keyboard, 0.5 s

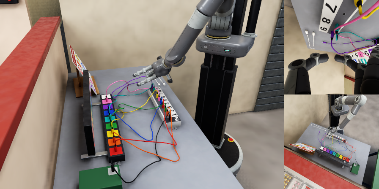R 63 595 1333, -37 66 65, -85 4 -52, 16, tips 0 -21 158, 30 123 159, 0 18 160, -30 125 157. Base. Camera 1535, -1 48 88, 100 1 0

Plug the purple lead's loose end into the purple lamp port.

> a16 r21 w41 k12 e20 j3 x1
